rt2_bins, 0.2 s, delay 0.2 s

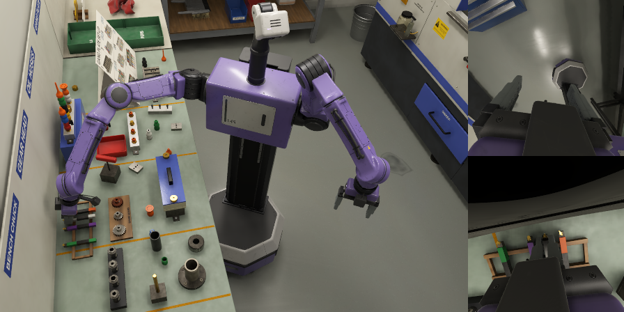R 608 -529 35, 13 -23 -97, -87 -49 0, 11. L 381 430 246, 0 0 -100, 0 -100 0, 94. Base. Camera 1202 200 1351, -63 -14 -76, -28 96 6

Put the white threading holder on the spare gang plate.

0 127 132 156 130 128 185 254 128 128 128 128 128 128 0 128 128 128
